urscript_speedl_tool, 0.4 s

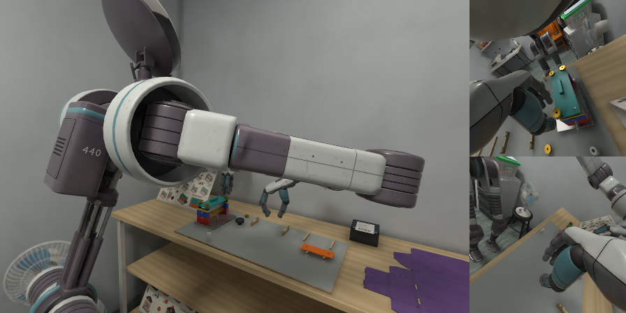R 181 374 969, 0 100 0, -94 0 35, 31, tips 21 32 153, 34 83 155, 9 84 154. L -21 381 1315, 4 100 -5, 34 3 94, 33, tips 22 -31 153, 34 -85 154, 9 -85 154. Camera 550, 1 14 99, 100 -4 0

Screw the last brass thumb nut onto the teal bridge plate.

speedl(in_tool([0.000, 0.000, 0.000, 0.00, 0.00, 0.00]), a=5) # right
rq_move(188) # right
set_thumb([0.000, 0.000, 0.000]) # right
set_index([0.000, 0.000, 0.000]) # right
set_middle([0.000, 0.000, 0.000]) # right
speedl(in_tool([-0.063, 0.020, 0.049, -0.06, 0.03, -1.00]), a=5) # left
rq_move(184) # left
set_thumb([0.000, 0.000, 0.000]) # left
set_index([0.000, 0.000, 0.000]) # left
set_middle([0.000, 0.000, 0.000]) # left
